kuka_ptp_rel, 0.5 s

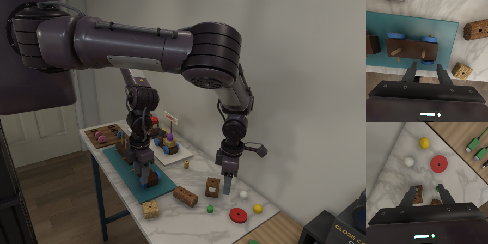R joints 91 48 -125 84 -56 4 -7, 500 -333 87, 0 0 -100, -73 -69 0, 57. L joints 75 -12 -114 84 -68 -13 8, 296 -119 61, -1 0 -100, 2 -100 0, 50. Torso joints 856. Base. Camera 10 -756 604, 53 73 -43, 82 -57 4

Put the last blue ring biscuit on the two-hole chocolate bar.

R: PTP_REL {A1 0.08, A2 0.03, A3 0.01, A4 0.08, A5 -0.07, A6 -0.01, A7 0.03}
L: PTP_REL {A1 5.91, A2 8.44, A3 3.43, A4 12.82, A5 -3.48, A6 0.79, A7 21.26}
